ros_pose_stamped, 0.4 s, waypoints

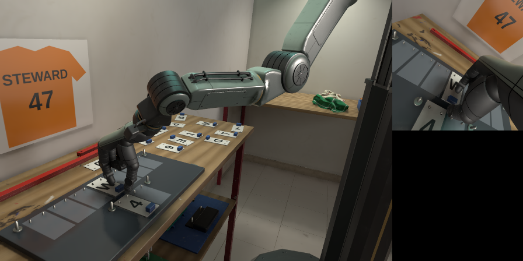R 616 375 41, 0 0 -100, 95 -32 0, 18, tips 19 30 149, 20 82 150, 8 52 89, -14 49 80. Base. Camera 349 906 381, 15 -93 -33, -98 -18 6
pose: {position: {x: 0.6159, y: 0.3753, z: 0.0414}, orientation: {x: 0.813, y: 0.582, z: 0.002, w: 0.001}}
gripper: {position: 0.0178}
thumb: {thumb_x: 0.0190, thumb_y: 0.0301, thumb_z: 0.1487}
index: {index_x: 0.0199, index_y: 0.0819, index_z: 0.1503}
middle: {middle_x: 0.0077, middle_y: 0.0521, middle_z: 0.0891}
ring: {ring_x: -0.0138, ring_y: 0.0486, ring_z: 0.0796}
base: {forward: 0.0000, left: 0.0000, turn_left: 0.000}

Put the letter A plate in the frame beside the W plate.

pose: {position: {x: 0.6174, y: 0.3653, z: 0.0712}, orientation: {x: 0.813, y: 0.582, z: 0.002, w: 0.001}}
gripper: {position: 0.0174}
thumb: {thumb_x: 0.0192, thumb_y: 0.0302, thumb_z: 0.1487}
index: {index_x: 0.0197, index_y: 0.0811, index_z: 0.1502}
middle: {middle_x: 0.0074, middle_y: 0.0523, middle_z: 0.0895}
ring: {ring_x: -0.0139, ring_y: 0.0487, ring_z: 0.0790}
